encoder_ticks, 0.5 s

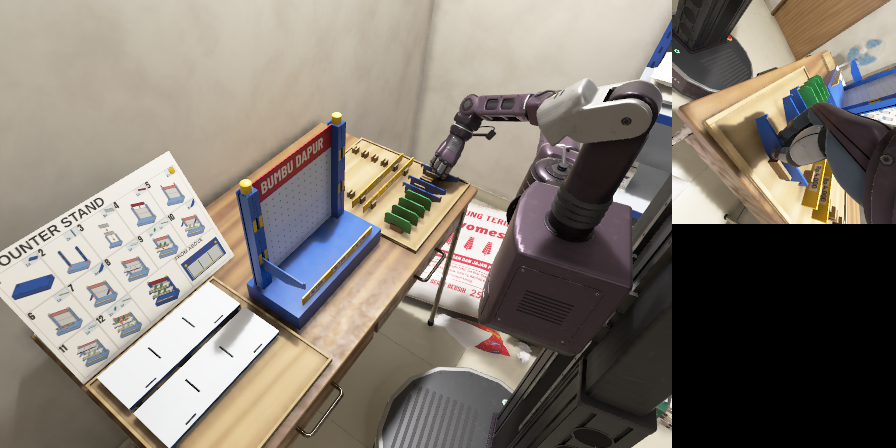R joints 93 95 -121 71 138 -72 -133, 306 -514 38, 24 -5 -97, 5 100 -4, 0, tips 13 33 105, 18 46 106, 3 45 104, -11 42 103, -23 42 91. Torso joints 572. Base. Camera 172 545 873, 29 -64 -72, -91 -41 0
3111,3126,676,2857,3620,1230,538,0,13,33,105,18,46,106,3,45,104,-11,42,103,-23,42,91,572,0,0,2048

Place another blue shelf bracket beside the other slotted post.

3125,3147,720,2881,3578,1197,581,1,14,44,101,17,40,104,3,44,104,-10,39,102,-23,41,92,572,0,0,2048
